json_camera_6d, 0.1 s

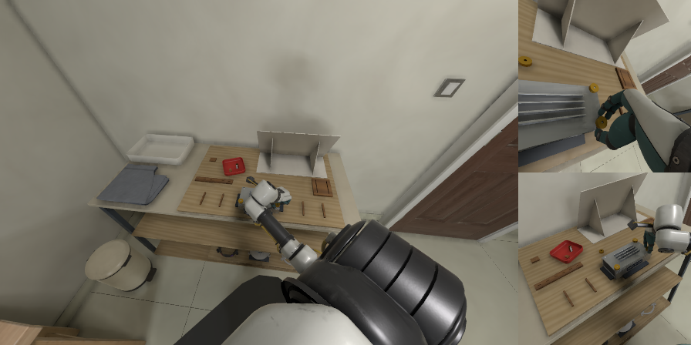R 86 147 809, 1 71 71, 71 -51 50, 25, tips 15 26 124, 25 67 126, 6 67 125, -10 43 56, -22 42 51. Base. Head -39 45. Camera 760, 0 -70 -71
{"arm": {"position": [0.086, 0.147, 0.809], "rotation": [-0.708, -0.496, 0.503, 0.706, -0.506, 0.495], "gripper": 0.025, "thumb": [0.015, 0.026, 0.124], "index": [0.025, 0.067, 0.126], "middle": [0.006, 0.067, 0.125], "ring": [-0.010, 0.043, 0.056], "little": [-0.022, 0.042, 0.051]}, "base": [0.000, 0.000, 0.000], "head": [-0.681, 0.792]}

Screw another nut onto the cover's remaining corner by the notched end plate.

{"arm": {"position": [0.087, 0.148, 0.808], "rotation": [-0.964, -0.183, 0.194, 0.266, -0.688, 0.675], "gripper": 0.033, "thumb": [0.015, 0.023, 0.124], "index": [0.024, 0.071, 0.126], "middle": [0.006, 0.070, 0.125], "ring": [-0.010, 0.042, 0.061], "little": [-0.022, 0.041, 0.055]}, "base": [0.000, 0.000, 0.000], "head": [-0.680, 0.792]}
